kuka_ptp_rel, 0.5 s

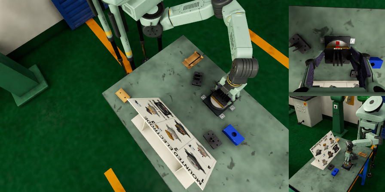R joints -45 113 83 89 68 96 -133, 753 -23 100, 1 0 -100, 100 -5 1, 76. Torso joints 590. Base. Camera 807 -446 949, -34 15 -93, 66 75 -12

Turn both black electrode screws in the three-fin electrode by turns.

PTP_REL {A1 -1.49, A2 -1.01, A3 -0.24, A4 -1.87, A5 1.10, A6 0.92, A7 3.24}
GRIP(74.5)
SET_base({forward -0.6, left -0.7, turn_left -0.15})
